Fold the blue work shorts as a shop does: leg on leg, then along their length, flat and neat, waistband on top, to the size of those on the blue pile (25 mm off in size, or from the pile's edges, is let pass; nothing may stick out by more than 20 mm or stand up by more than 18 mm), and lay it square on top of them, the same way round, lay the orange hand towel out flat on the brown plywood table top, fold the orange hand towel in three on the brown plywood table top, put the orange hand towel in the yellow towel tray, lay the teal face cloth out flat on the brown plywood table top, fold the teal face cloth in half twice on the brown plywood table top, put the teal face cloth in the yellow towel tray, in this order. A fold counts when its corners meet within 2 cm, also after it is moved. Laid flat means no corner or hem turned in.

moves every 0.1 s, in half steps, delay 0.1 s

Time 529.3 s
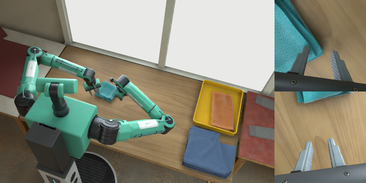C553 R489919549499599516546486588029e556893482 L439936569511599504406512468042e345858585

hold
L498494498500498500500
L498490498500496500500
L498482498502494500500
L496476498502490500500e500486500
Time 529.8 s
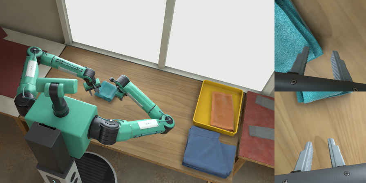C553 R489919549499599516546486588029e556893482 L439935569511599504406512467042e345857585

L496470496500484498500e498482500
L498470494500478498503
L496474494502474498500
R500496500 L498472496502470498500
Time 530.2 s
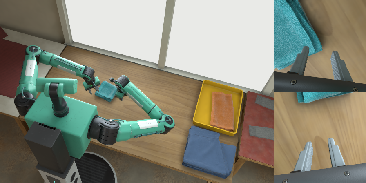C553 R489919549499599516546486588029e556893481 L439929568511599506412513455045e344854585

L496476496502470498500
L496478494502472498500
L496482494502472498500
L498484496500472498503
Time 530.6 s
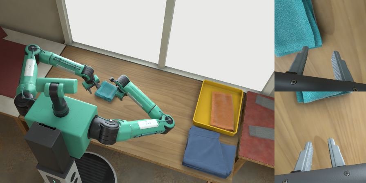C553 R489919549499599516546486588029e556893481 L438924568511599510424515437045e344852585

L498490496500474500500
L498494496500480500500
L498496496502488500500
L498498496502492500500
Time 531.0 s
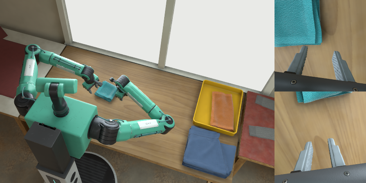C553 R489919549499599516546486588029e556893481 L438923567510599512436515425048e345852585

L498498498500496500500
hold
hold
hold
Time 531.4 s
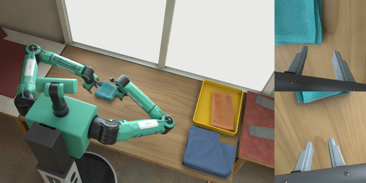C553 R489919549499599516546486588029e556893481 L438922567509599512437515424048e345852585

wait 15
L498502496500498500500
L498504496498496500500
L500510494494492502500
L502514492492490506500
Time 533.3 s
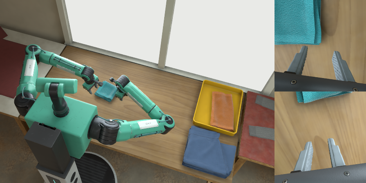C553 R489919549499599516546486588029e556893481 L438924567509599511440514421048e345853585

L502520490490486508500
L500526490488482508500e516512502
L498528490488482506500
L498526494490484506500
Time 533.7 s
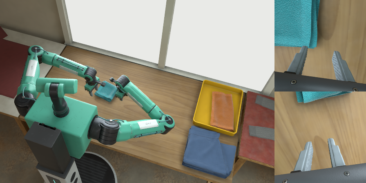C553 R489919549499599516546486588029e556893482 L438929565502600503449504414048e349856585

L498526496
L498528496
L498524496500500500500
L498518498
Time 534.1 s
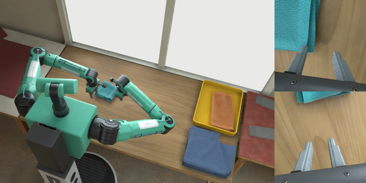C553 R489919549499599516546486588029e556893482 L438935564500600500452500412048e350860585

L500512500
L500506500
L498502498
L498500498
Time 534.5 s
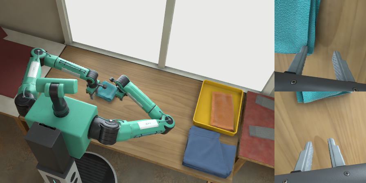C553 R489919549499599516546486588029e556893482 L438937564500600500452500412048e350861585

hold
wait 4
L498496498
L498492498
L500484498
